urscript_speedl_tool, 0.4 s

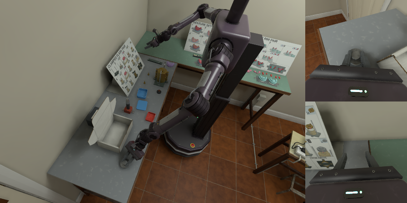R 20 881 1355, -74 65 19, 25 0 97, 59. L -79 1006 327, -56 65 -52, -67 0 74, 27. Base. Camera 1039, 7 78 62, 100 -8 0

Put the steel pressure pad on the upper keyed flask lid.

speedl(in_tool([0.000, 0.000, 0.000, 0.00, 0.00, 0.00]), a=5) # right
rq_move(119) # right
speedl(in_tool([0.153, 0.053, -0.093, -0.26, 0.02, 0.20]), a=5) # left
rq_move(255) # left
set_base([0.000, 0.000, 0.000])
